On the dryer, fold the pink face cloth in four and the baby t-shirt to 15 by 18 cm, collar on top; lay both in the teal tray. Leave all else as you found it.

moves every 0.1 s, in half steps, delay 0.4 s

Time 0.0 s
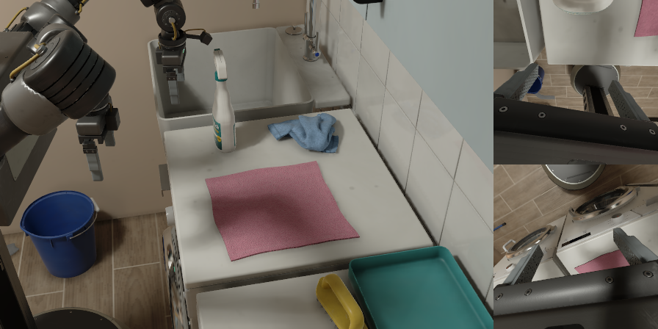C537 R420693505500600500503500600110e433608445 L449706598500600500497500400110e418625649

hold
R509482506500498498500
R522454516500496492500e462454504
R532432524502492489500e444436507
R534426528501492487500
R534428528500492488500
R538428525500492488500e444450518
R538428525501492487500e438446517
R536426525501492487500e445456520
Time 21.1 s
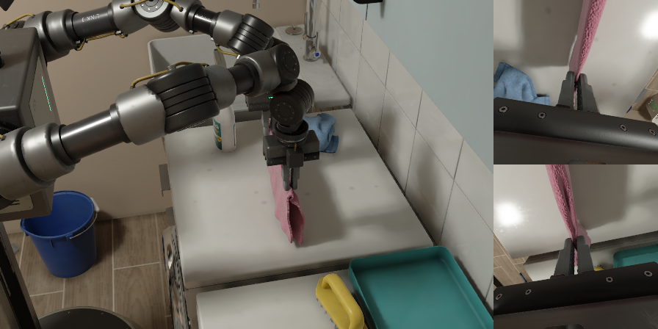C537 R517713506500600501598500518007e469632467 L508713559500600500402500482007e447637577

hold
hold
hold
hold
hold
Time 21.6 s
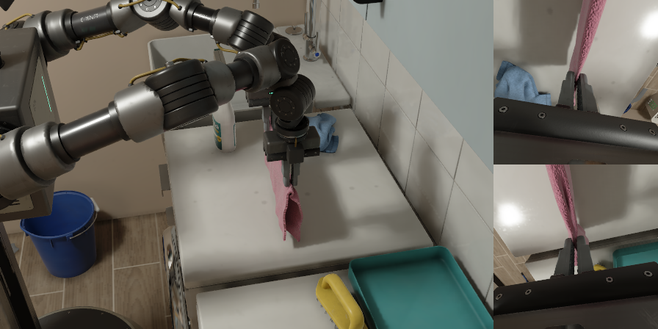C537 R517712506499600501598501518007e469631467 L508711559499600500402499482007e447637576

hold
hold
hold
hold
hold
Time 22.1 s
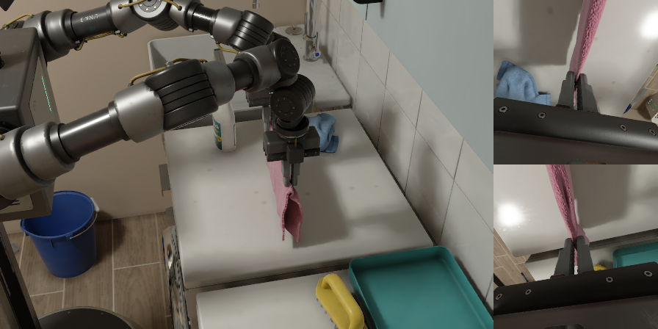C537 R517712506499600501598501518007e469631467 L508711559499600500402499482007e447637576

hold
hold
hold
hold
hold
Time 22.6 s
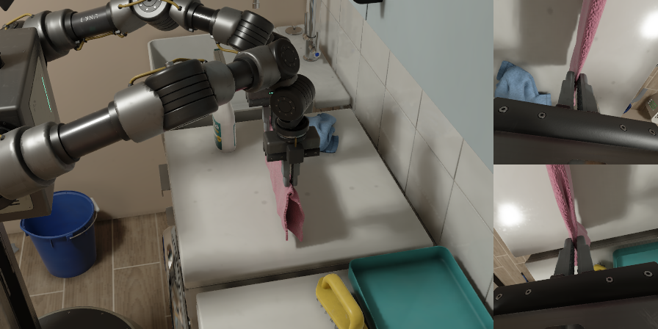C537 R517712506499600501598501518007e469631467 L508711559499600500402499482007e447637576

hold
hold
R494506499499500496500 L492508500502500498500
R487512499500500492500 L485516499502502491500
R479518496501500487500 L481520498501502487500
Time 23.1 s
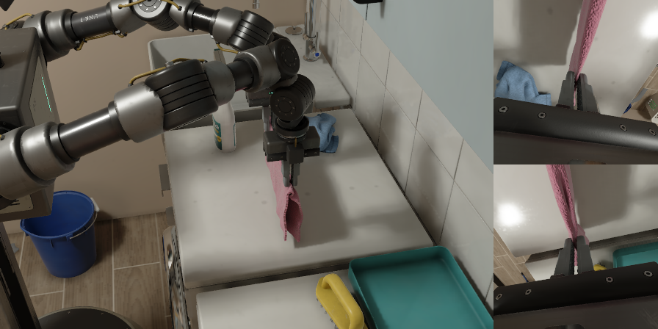C537 R517712506499600501598501518007e469631467 L508711559499600500402499482007e447637576

R475520497501502485500 L476520495503502485500
R473524495501502484500 L474524493503500485500
R473524495503500483500 L472526494503500483500
R473526495503500483500 L473526495503500483500e497496544
R473526495503500485500 L473526495503502485500e497496533
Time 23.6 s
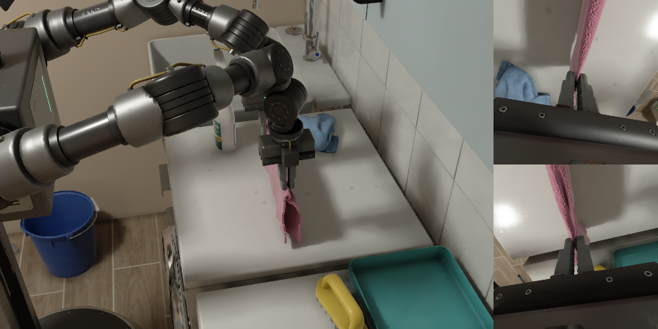C537 R515714506504600501598496518007e469631462 L506714558504600501402505483007e447635585

R473526497505500485500 L473526495503500485500
R473526495505500485500 L473526495501500484500
R473526495503500485500 L472526494501500484500
R473526495503500483500 L473526495503500485500
R472526494503500483500 L471526496503500485500
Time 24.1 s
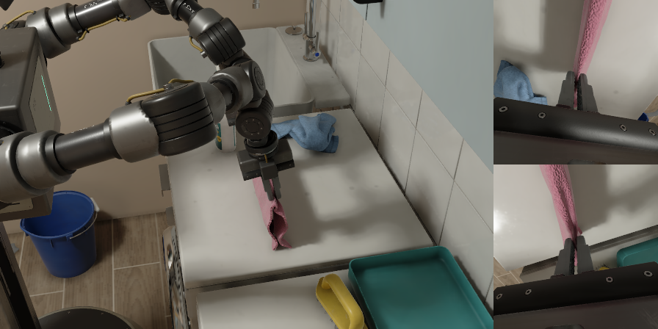C537 R508720504519598502597481517006e469633451 L499721557519598504403519484006e446634597

R472528494503500485500 L471526496503500485500
R470528494503500485500 L470528494503500485500
R473526495503500483500 L473528495503500485500
R473526495503500483500 L473526495503500483500
R473528495503500483500 L473526495503500483500
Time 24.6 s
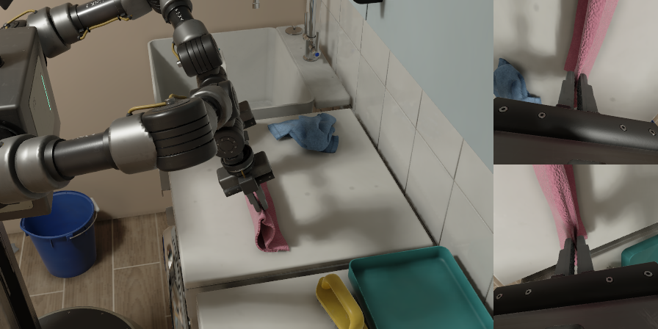C537 R501727503533594505593466516006e470636445 L492727556533594506407533484006e446636602

R472528494503500483500 L473528495505500485500
R474528493501500484500 L474528495505500485500
R474528493501500484500 L473528495503500485500e506512462
R472528494503500483500 L471526496503500483500e507518456
R468526494503500485500 L469524496503500485500e506518448
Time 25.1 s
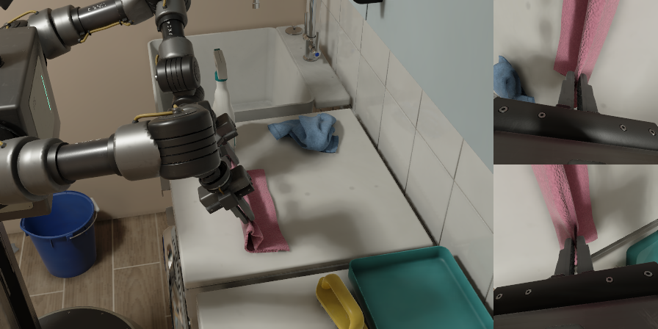C537 R494734502546588508587453515006e471641446 L485735554546588507413547485006e448640600

R466524495501500485500e504514571 L466524493503500487500e505512434
R464522493501500487500e500504598 L466522495503500487500e496500419
R464520493501500487500e491498622 L464520495503500487500e495506417
R468516494500502490500e484500622 L469516496502500491500e496514431
R477510497499502494500e481502604 L475512497503500493500e499516453
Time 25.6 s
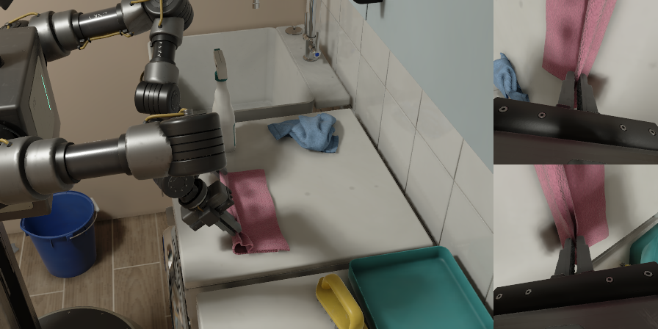C537 R487741501559580510579441514006e474647455 L477742553558581510420559486006e450645589

R489506498499502496500e486502562 L487506499e498510472
R498502498e494500528
Re499500506
hold
hold
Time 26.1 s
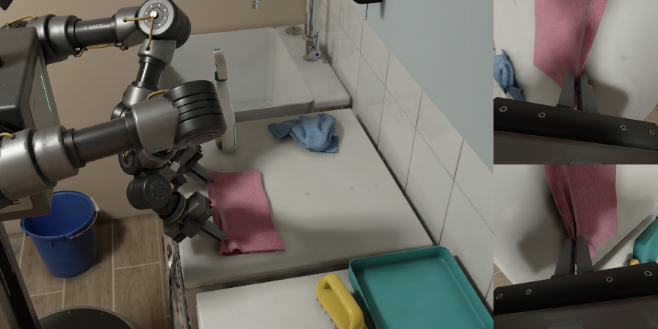C537 R478746499565575511574434513006e472648481 L469746552566575511426567488006e449647572

R500498500500498500517e498492500 L498496500498498500516
R498494498502498500521e498484500 L498492500498498500520
R496490499e493480514 L496490499
R489488498e486476533 L489488498
R477480497e473470567 L477478497
